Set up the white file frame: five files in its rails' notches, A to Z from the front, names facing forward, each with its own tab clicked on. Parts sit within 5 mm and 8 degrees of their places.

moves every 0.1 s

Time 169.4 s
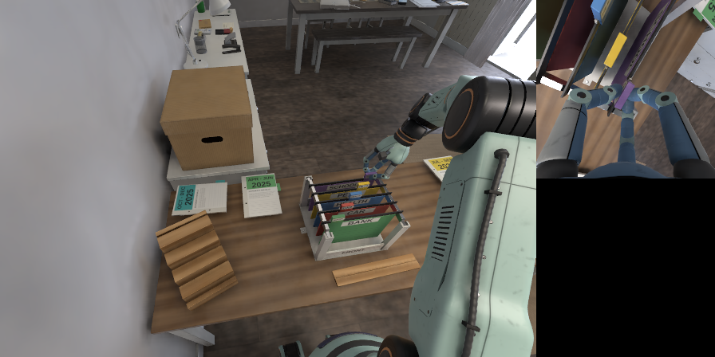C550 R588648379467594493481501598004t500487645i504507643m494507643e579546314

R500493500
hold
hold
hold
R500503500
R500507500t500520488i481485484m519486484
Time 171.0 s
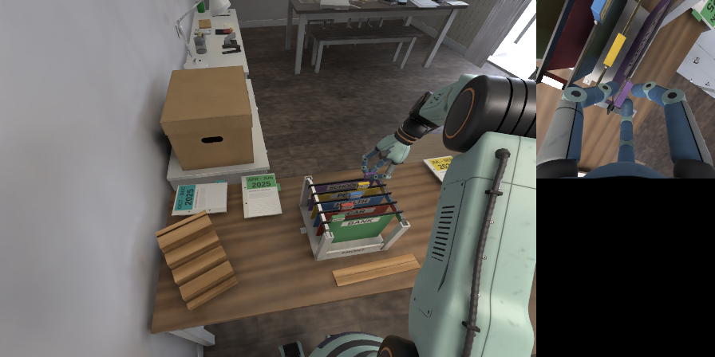C550 R588646379467594493481501598020t500480646i514511645m486510645e579545313

R502477496501499497500t500498501i504500502
R504472490502498493500t500496500i506502501m494502501
R505473487503496488500t500496500m495502501
R506479486503495484500
R506482486503495483500
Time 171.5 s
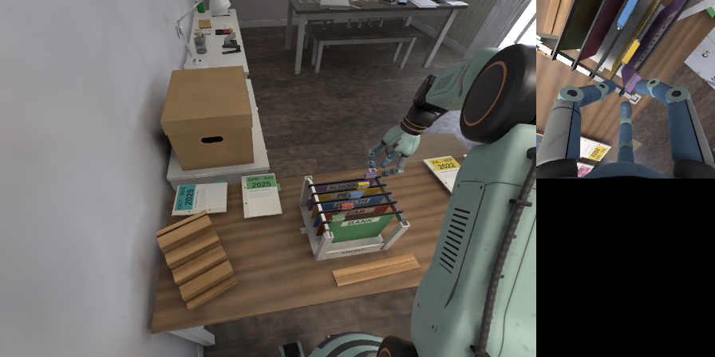C550 R591634374486599497475500597032t500476646i520513646m479512646e573533305

R506483486504494483500
R506484485505494483500
R506484485505495483500
R506484485505495483500
R506485485505495483500
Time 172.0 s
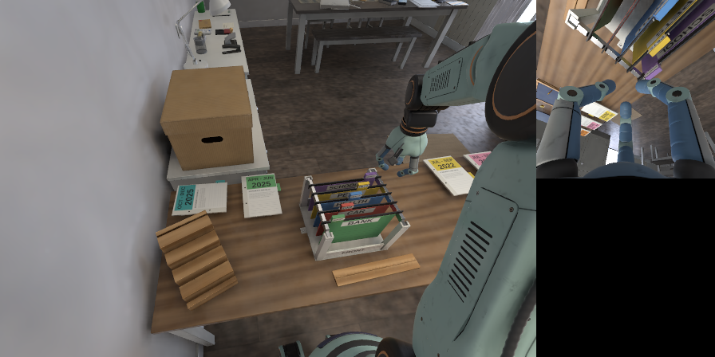C550 R596625366518598507465500594032t500476646i521513646m479512646e563520291

R507485485506495484500
R507485484506495484500
R507486483507495483500
R507486484507494483500
R508486484507494484500
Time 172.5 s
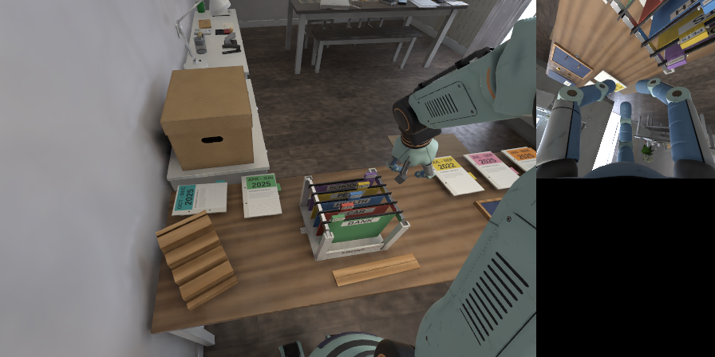C550 R600617357545586523455500590032t500476646i521513646m479512646e556512276

R508487483507495485500
R509487482508495486500
R509489483507496487500
R507495485505497491500
R506500490502499495500
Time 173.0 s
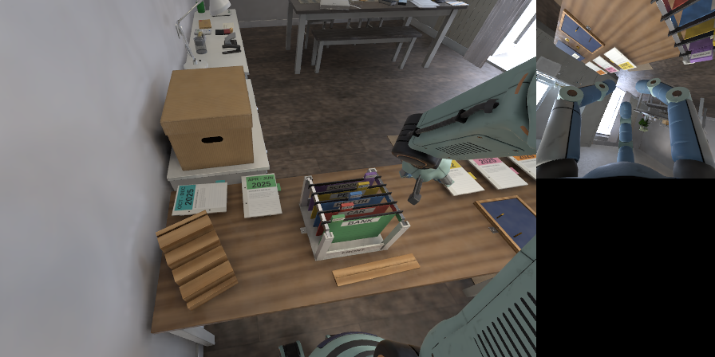C550 R605611349560572536449499586033t500476646i521513646m479512646e553508263

R504502494
R501501498500500499500
R500500500
hold
hold
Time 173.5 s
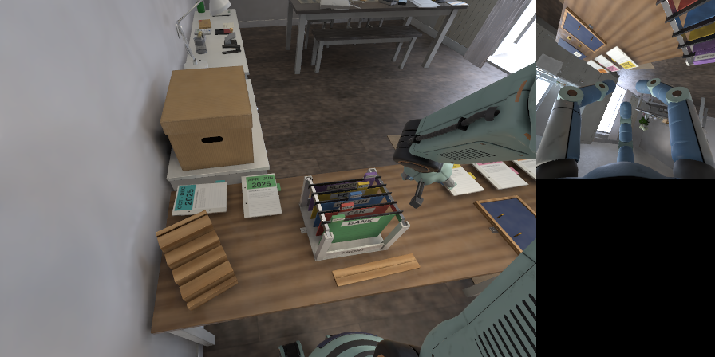C550 R606612348561571536449500586033t500476646i521513646m479512646e553508263

hold
hold
hold
hold
hold
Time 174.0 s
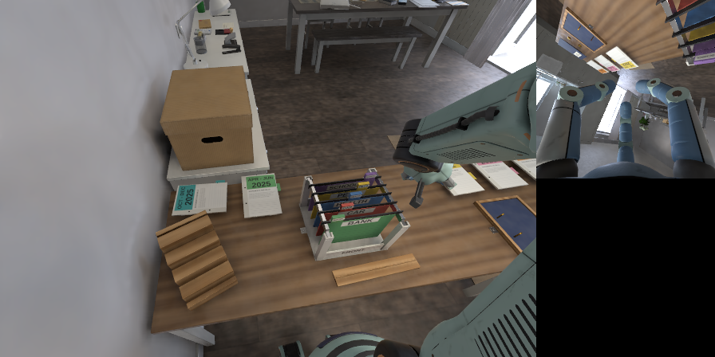C550 R606612348561571536449500586033t500476646i521513646m479512646e553508263

done
